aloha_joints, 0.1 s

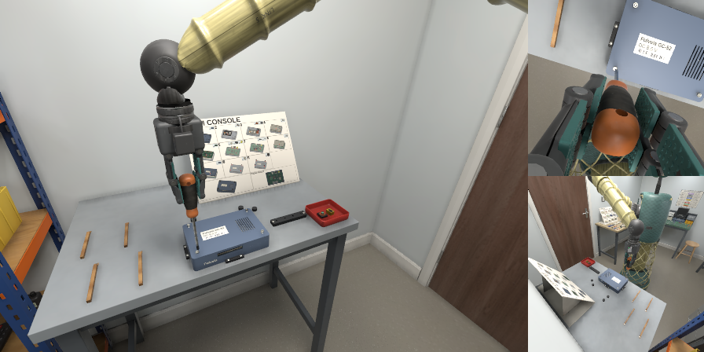R joints 128 29 43 104 119 61 77, 733 -134 222, -1 -1 -100, -40 -92 1, 31. Torso joints 665. Base. Camera 329 110 472, 57 -70 -44, -77 -63 1
[2.228, 0.515, 0.752, 1.823, 2.078, 1.065, 1.347, 0.28, 0.665, 0.000, 0.000, 0.000]

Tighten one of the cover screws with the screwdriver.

[2.180, 0.553, 0.823, 1.819, 2.026, 1.123, 0.899, 0.19, 0.665, 0.000, 0.000, 0.000]
